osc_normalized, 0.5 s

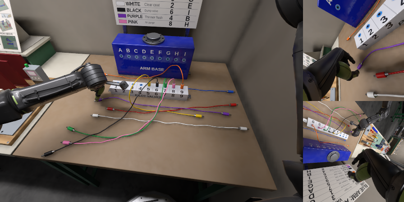R 634 -160 475, 80 -2 -60, -39 74 -54, 15, tips 15 26 124, 15 68 125, 6 44 74, -10 40 66, -21 39 60. L 571 175 41, 0 36 -93, -100 3 1, 14, tips 15 -26 125, 15 -68 126, 7 -43 74, -10 -40 66, -22 -39 59. Base. Head -8 49. Camera 101 -10 504, 65 -9 -75, -14 -99 0

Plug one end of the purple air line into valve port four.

[0.000, -0.004, 0.000, 0.000, 0.000, 0.000, 0.71, 0.000, 0.000, 0.000, 0.000, 0.000, 0.000, 0.000, 0.000, 0.000, 0.000, 0.000, 0.000, 0.000, 0.000, 0.000, 0.033, 0.000, -0.094, 0.426, 0.010, 0.266, 0.71, 0.000, 0.000, 0.000, 0.000, 0.000, 0.000, 0.000, 0.000, 0.000, 0.000, 0.000, 0.000, 0.000, 0.000, 0.000, 0.000, 0.000, 0.000, 0.000, 0.000]
